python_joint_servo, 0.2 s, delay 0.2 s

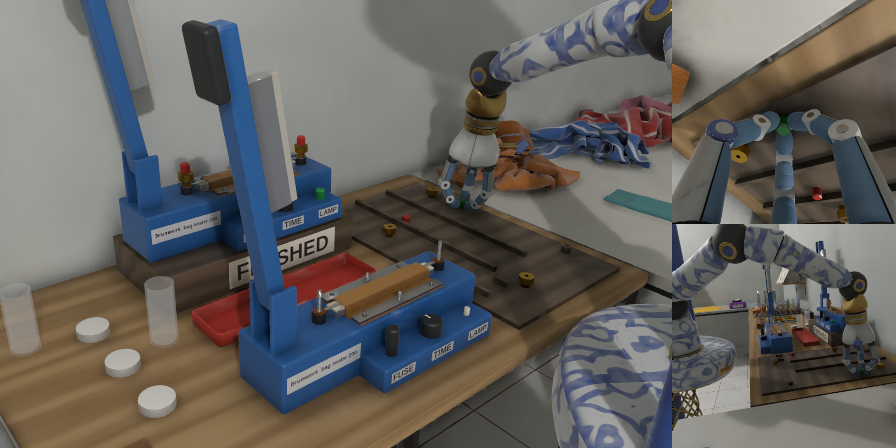R joints 6 59 38 70 -38 55 -120, 655 159 22, 12 5 -99, -91 41 -9, 11, tips 0 -14 146, 11 6 145, -12 7 146. Torso joints 468. Base. Camera -494 504 528, 90 -8 -43, -8 -100 3
arm.servo_j([0.096, 1.036, 0.656, 1.220, -0.672, 0.956, -2.094])
arm.gripper.move(0.011)
arm.move_thumb(0.000, -0.014, 0.146)
arm.move_index(0.011, 0.006, 0.145)
arm.move_middle(-0.012, 0.007, 0.146)
torso.move(0.468)
base.move(0.000, 0.000, 0.000)

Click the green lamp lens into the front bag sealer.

arm.servo_j([0.114, 1.003, 0.690, 1.248, -0.684, 0.976, -2.075])
arm.gripper.move(0.000)
arm.move_thumb(0.000, -0.007, 0.143)
arm.move_index(0.004, 0.002, 0.141)
arm.move_middle(-0.002, 0.001, 0.141)
